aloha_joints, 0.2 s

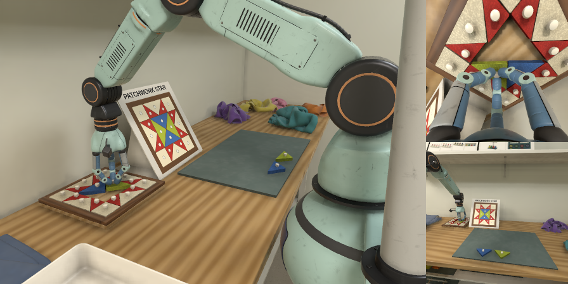R joints 1 51 79 0 45 -14, 589 -6 43, 0 0 -100, 97 23 0, 8, tips 0 -12 147, 10 5 146, -11 6 147. Torso joints 308. Base. Camera -2 550 419, 42 -85 -33, -90 -45 1
[0.009, 0.889, 1.376, -0.003, 0.785, -0.239, 0.05, 0.000, -0.012, 0.147, 0.010, 0.005, 0.146, -0.011, 0.006, 0.147, 0.308, 0.000, 0.000, 0.000]

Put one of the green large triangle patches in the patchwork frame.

[0.010, 0.896, 1.372, -0.003, 0.782, -0.241, 0.00, 0.000, -0.006, 0.144, 0.004, 0.002, 0.143, -0.004, 0.002, 0.143, 0.308, 0.000, 0.000, 0.000]
